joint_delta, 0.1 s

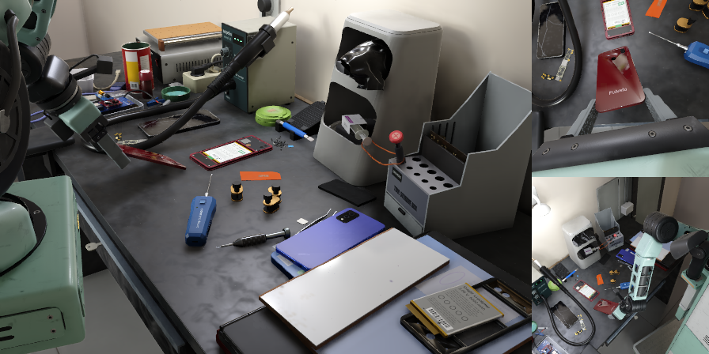R joints -64 55 29 109 -92 48 139, 355 393 68, 46 18 -87, 37 -93 0, 77. Torso joints 680. Camera 339 -527 493, 27 84 -47, 95 -31 0

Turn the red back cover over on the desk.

R553526536470590451383498
